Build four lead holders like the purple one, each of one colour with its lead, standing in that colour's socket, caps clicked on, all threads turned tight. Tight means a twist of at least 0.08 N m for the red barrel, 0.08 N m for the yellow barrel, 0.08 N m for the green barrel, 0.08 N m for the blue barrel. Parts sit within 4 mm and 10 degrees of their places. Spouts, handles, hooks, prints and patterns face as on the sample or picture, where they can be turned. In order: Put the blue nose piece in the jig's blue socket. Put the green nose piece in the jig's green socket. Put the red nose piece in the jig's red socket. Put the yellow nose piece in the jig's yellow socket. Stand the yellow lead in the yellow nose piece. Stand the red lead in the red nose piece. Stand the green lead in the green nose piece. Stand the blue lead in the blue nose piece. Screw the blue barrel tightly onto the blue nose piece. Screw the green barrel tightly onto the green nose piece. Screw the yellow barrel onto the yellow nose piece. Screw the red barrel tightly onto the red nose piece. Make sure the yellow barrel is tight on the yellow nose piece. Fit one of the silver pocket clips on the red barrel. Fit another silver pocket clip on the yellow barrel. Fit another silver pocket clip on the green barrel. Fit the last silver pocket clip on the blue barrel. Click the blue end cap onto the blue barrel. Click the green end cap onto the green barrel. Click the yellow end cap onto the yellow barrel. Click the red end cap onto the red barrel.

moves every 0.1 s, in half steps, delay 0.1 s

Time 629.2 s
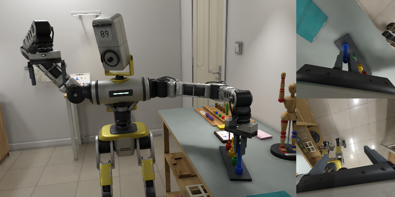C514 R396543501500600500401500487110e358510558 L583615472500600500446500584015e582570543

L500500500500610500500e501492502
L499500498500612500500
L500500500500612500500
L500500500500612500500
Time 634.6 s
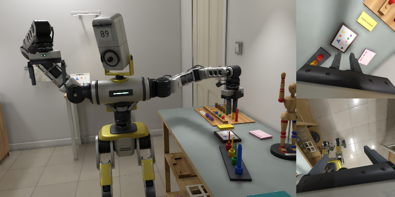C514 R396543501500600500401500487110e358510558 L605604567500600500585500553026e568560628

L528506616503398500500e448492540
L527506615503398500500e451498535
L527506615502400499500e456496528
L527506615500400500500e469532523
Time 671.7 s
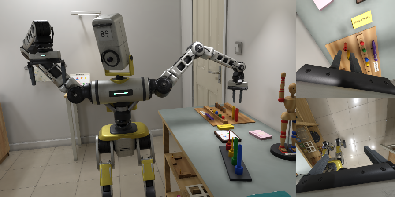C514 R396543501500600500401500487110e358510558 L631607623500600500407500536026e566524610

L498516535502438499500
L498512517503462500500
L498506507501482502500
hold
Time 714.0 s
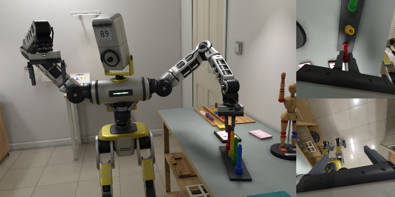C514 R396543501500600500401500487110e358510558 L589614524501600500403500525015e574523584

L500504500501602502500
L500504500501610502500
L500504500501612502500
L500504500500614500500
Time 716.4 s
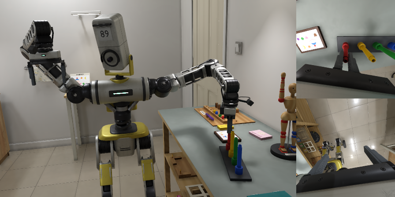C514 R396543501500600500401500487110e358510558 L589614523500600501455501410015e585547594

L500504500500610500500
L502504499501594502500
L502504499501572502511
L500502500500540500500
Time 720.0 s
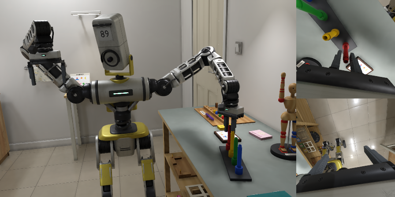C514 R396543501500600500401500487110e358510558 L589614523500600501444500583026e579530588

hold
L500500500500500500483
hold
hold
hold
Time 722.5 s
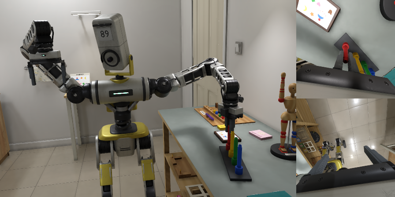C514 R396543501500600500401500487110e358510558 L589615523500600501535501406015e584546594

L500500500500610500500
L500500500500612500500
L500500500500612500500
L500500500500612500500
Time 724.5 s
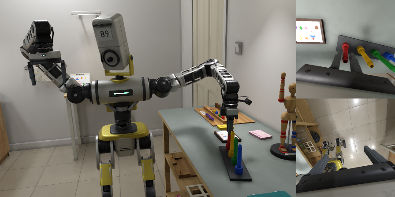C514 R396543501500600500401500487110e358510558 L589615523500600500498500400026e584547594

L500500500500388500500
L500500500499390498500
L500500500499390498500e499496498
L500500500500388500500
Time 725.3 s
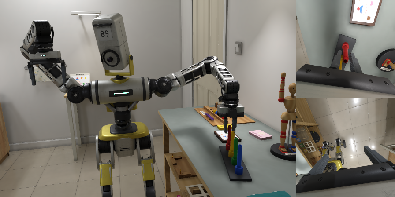C514 R396543501500600500401500487110e358510558 L589615523500600501600500508026e583543593

L500500500500390500500
L500500500500390500500
L500500500500388500500
L500500500500388500500
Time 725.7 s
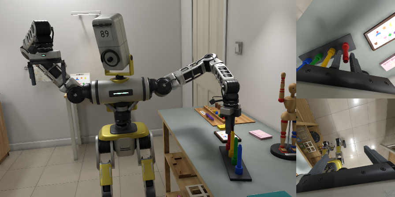C514 R396543501500600500401500487110e358510558 L590615523500600501561499579026e582539592

L500498500499388498500
L500500500500388497500
L500500500500400500500
L500500500500420500500
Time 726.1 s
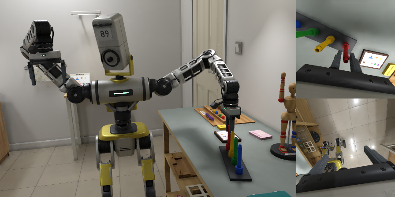C514 R396543501500600500401500487110e358510558 L589615524501600501482500598026e580534590

L500500500500448500500
L500500500500476500500
hold
hold
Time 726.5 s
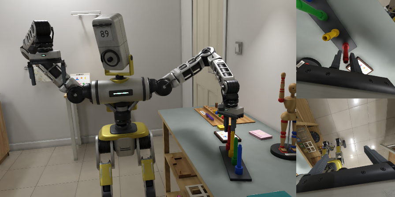C514 R396543501500600500401500487110e358510558 L589615523500600501444500583026e579531588

hold
L500500500500502500483
hold
hold
hold
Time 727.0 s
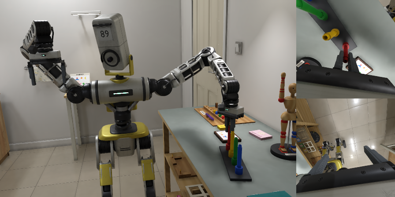C514 R396543501500600500401500487110e358510558 L589614524500600501444500583015e579531589

L500502500500514500500
L500502500500538500494
L500502500500566500500
L500502500501592502500
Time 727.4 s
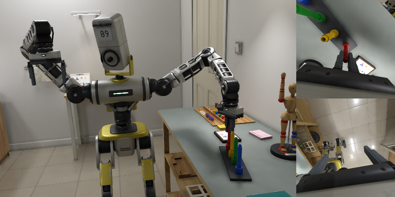C514 R396543501500600500401500487110e358510558 L589614523501600501455500589014e579532589

L500502500501606502500
L500502500501610502500
L500502500500612500500
L500502500500612500500
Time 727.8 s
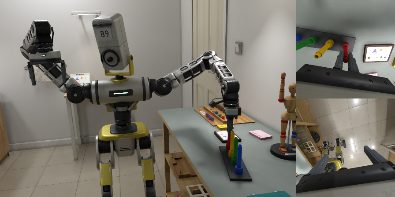C514 R396543501500600500401500487110e358510558 L589614523500600501528499596014e581537591

L500502500500612500500
L501502502501612502500
L501502502501610502500
L500502500500610500500
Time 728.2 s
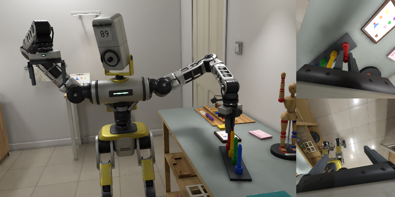C514 R396543501500600500401500487110e358510558 L589614523500600501590499544014e583541592

L500502500500612500500
L500502500500612500500
L501502502501612502500
L501502502500612500500
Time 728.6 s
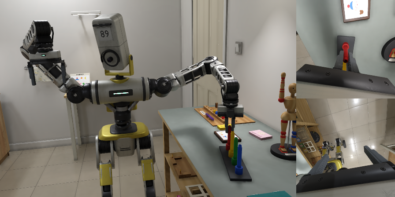C514 R396543501500600500401500487110e358510558 L589615523500600500593500463014e584544593

L501502502500612500500
L502502499502612499500
L502502499502610499500
L502502499500610500500
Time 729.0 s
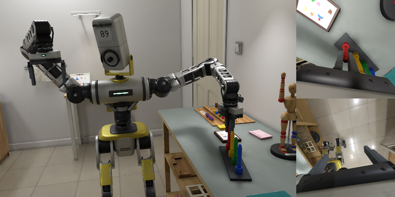C514 R396543501500600500401500487110e358510558 L589615523500600500535500406014e584546594

L503502500500612500500
L502502499500612500500
L502502499500612500500
L502502499500612500500
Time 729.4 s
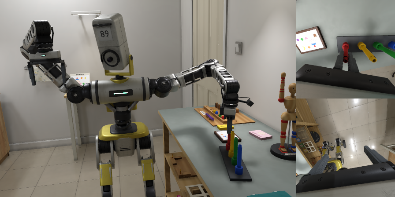C514 R396543501500600500401500487110e358510558 L589615524500600501454501411014e585548594

L502502499500600500500
L502502499500580500500
L502502499500552500512
L500502500499524498500
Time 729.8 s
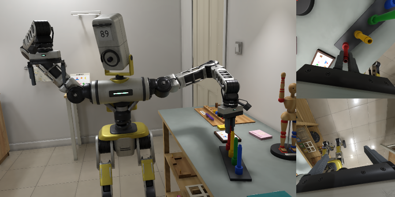C514 R396543501500600500401500487110e358510558 L589615524500600501407500464014e585549594

L500502500
hold
L502498499500486500500
L500500500500462500500
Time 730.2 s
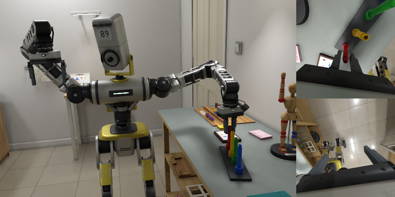C514 R396543501500600500401500487110e358510558 L589615524500600501403501475026e585549595

L500500500500432500500e501506502
L500500500500408500500
L500500500500394500500
L500500500499388498500
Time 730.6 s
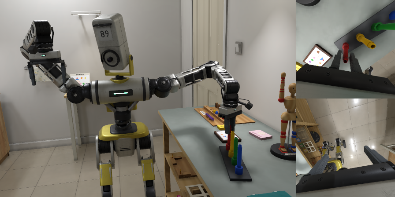C514 R396543501500600500401500487110e358510558 L589615524500600501425501434026e585550594

L500500500499388498500
L500500500500390500500
L500500500500388500500
L500500500499388498500
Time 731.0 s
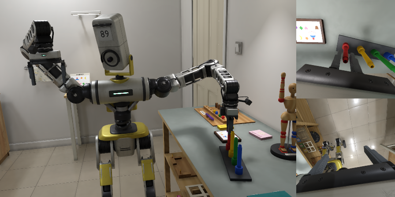C514 R396543501500600500401500487110e358510558 L589615524500600501498501400026e585548594

L500500500499388498500
L500500500500388500500
L500500500500388500500
L500500500499390498500
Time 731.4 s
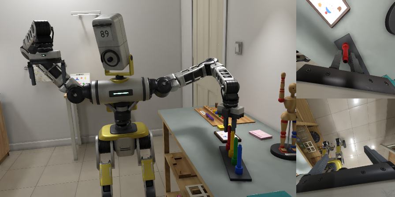C514 R396543501500600500401500487110e358510558 L589615524500600501573500432026e584545594

L500500500499390498500
L500500500500388500500
L500500500500388500500
L500500500499388498500
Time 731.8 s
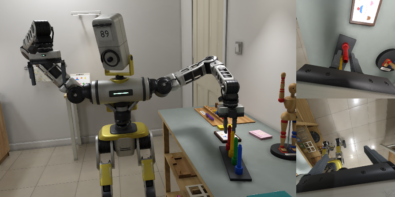C514 R396543501500600500401500487110e358510558 L589615524500600501600500508026e583542593

L499500498499388498500
L500500500500390500500
L500500500500390500500e496488495
L500500500500388500500
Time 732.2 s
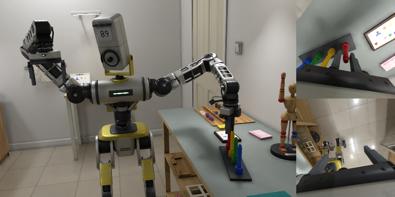C514 R396543501500600500401500487110e358510558 L589615523500600501561499579026e582539592

L500500500499388498500
L500500500499388498500
L500500500500400500500
L500500500500420500500
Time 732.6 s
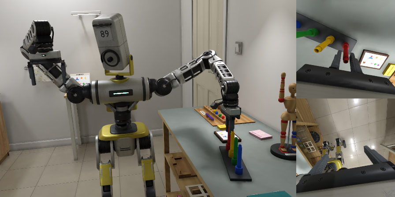C514 R396543501500600500401500487110e358510558 L589615523501600500482500598026e581535590

L500500500500448500500
L500498500500476500500
hold
L500500500
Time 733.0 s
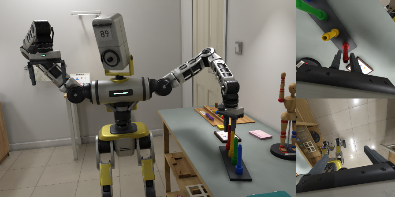C514 R396543501500600500401500487110e358510558 L589615524500600501444500583026e579532589

hold
L500500500500500500483
hold
hold
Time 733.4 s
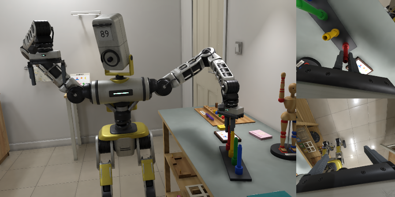C514 R396543501500600500401500487110e358510558 L589615524500600500443500582015e579532589

hold
L500500500500516500500
L500500500500540500500
L500500500500568500500
L500500500500592500500
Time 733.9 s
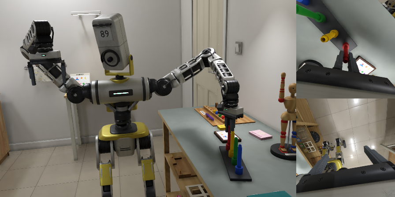C514 R396543501500600500401500487110e358510558 L589615523500600501455500590015e580533589

L500500500500606500500
L500500500501612502500
L500500500501612502500
L500500500500610500500
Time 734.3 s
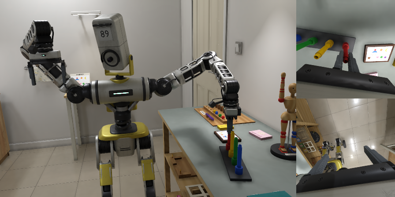C514 R396543501500600500401500487110e358510558 L589615523500600501529499596015e582537591

L500500500500612500500
L500500500500612500500
L500502500501612502500
L500502500501612502500
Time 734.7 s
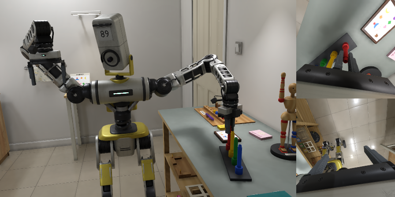C514 R396543501500600500401500487110e358510558 L589615523500600501590499543015e583541593

L501500502500612500500
L501500502500610500500
L500500500500610500500
L502500499501612502500
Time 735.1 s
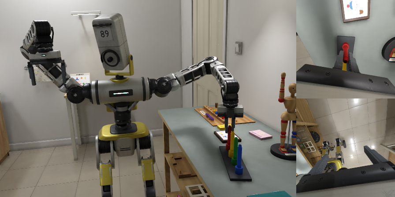C514 R396543501500600500401500487110e358510558 L589615523500600500593500462015e584544594

L502500499501612502500
L500500500500612500500
L500500500500612500500
L500502500500612500492
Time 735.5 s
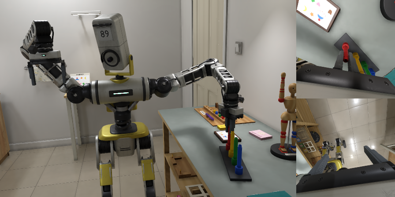C514 R396543501500600500401500487110e358510558 L589615523500600501534501406014e584546594

L500502500500612500500
L500502500500614500500
L500500500501602502500
L500500500501582502500
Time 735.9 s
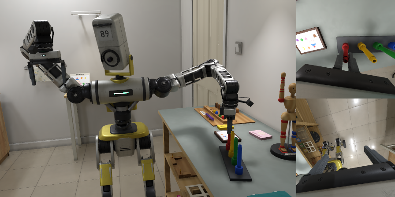C514 R396543501500600500401500487110e358510558 L589615523501600500454500411016e585548594

L500500500500556500494
L500500500500526500500
L500500500500508500494
hold
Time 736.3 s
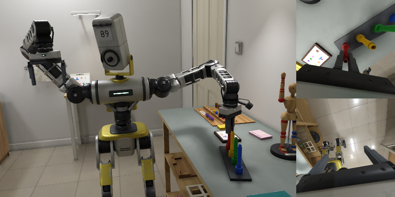C514 R396543501500600500401500487110e358510558 L589615524500600500421500438015e585548594

hold
hold
hold
L500500500500500500511
hold
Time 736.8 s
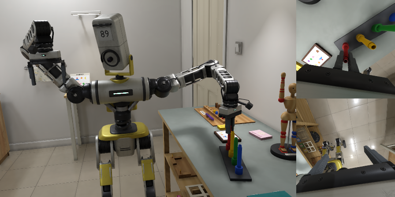C514 R396543501500600500401500487110e358510558 L589615524500600500421500439015e585548595

hold
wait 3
L500482500
L500464500e500504503
L500452500
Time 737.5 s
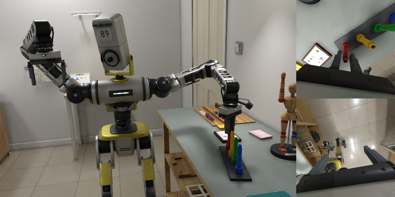C514 R396543501500600500401500487110e358510558 L589614523500600500421500439026e585548595

L499450496
L499456480
L494466458
L491484442
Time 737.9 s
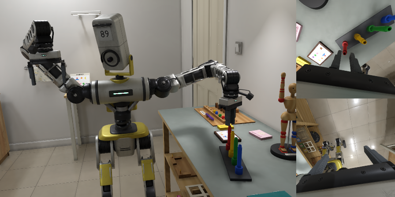C514 R396543501500600500401500487110e358510558 L589603522500600500421500439026e586550594

L494498435
L494514443e511612413
L495530460
L495540478
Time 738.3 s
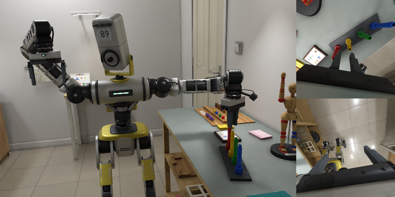C514 R396543501500600500401500487110e358510558 L588602509499600500421500439026e590571577

L499546493
L502544499
L500538500
L498528501500480500500
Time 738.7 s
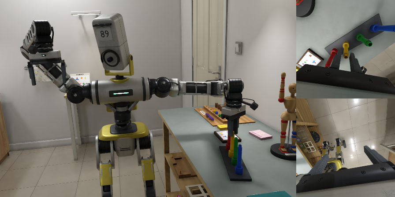C514 R396543501500600500401500487110e358510558 L587611506500600500421500439026e590573576

L500514500500436500500
L500504500500402500500
L500500500500390500500
L500498500499388498500
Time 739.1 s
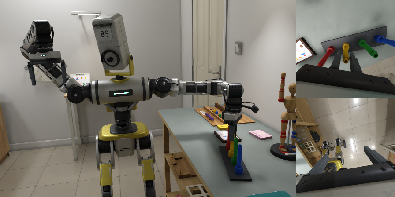C514 R396543501500600500401500487110e358510558 L587615506500600501452500412026e590573577

L500498500499388498500
L500500500500410500500
L500500500500454500500
L499500498500486500500
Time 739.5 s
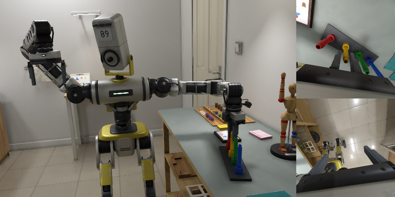C514 R396543501500600500401500487110e358510558 L587615506500600500528500404026e590572577

hold
L500500500500502500483
hold
L500500500500500500500
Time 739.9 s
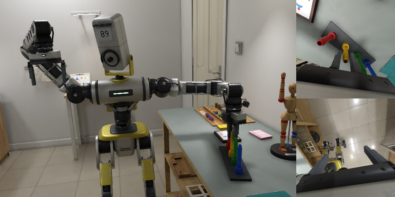C514 R396543501500600500401500487110e358510558 L587615506500600500533500406024e590573577

hold
L500500500500522500500
L500500500500564500494
L500500500500598500500
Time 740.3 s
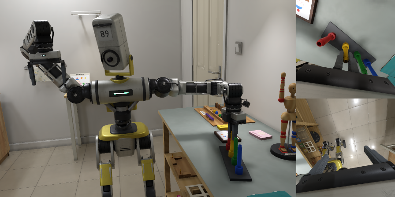C514 R396543501500600500401500487110e358510558 L587615506500600500527500404015e590573577

L500500500501610502500
L500500500501612502500
L498500501500612500500
L501500502500592500500
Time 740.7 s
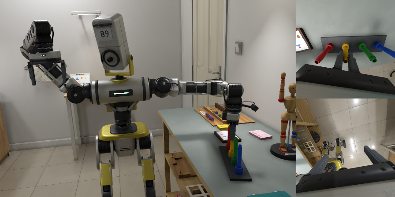C514 R396543501500600500401500487110e358510558 L587615506500600500453500412016e590573577

L500500500500548500500
hold
L500500500502502499500
hold
